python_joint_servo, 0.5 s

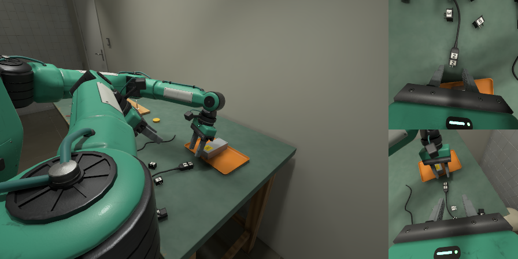R joints 91 -8 -90 107 -131 90 89, 454 228 221, 60 28 -75, 43 -90 1, 44. L joints 70 51 -73 85 93 -101 -124, 587 344 83, -31 -12 -94, -37 93 0, 46. Torso joints 663. Camera 540 -264 510, 6 88 -48, 100 -6 2
right.servo_j([1.582, -0.135, -1.562, 1.873, -2.282, 1.574, 1.553])
right.gripper.move(0.044)
left.servo_j([1.219, 0.885, -1.272, 1.480, 1.623, -1.769, -2.168])
left.gripper.move(0.046)
torso.move(0.663)

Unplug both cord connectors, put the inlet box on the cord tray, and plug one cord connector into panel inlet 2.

right.servo_j([1.581, -0.135, -1.563, 1.873, -2.282, 1.573, 1.553])
left.servo_j([1.314, 0.872, -1.259, 1.443, 1.668, -1.861, -2.167])
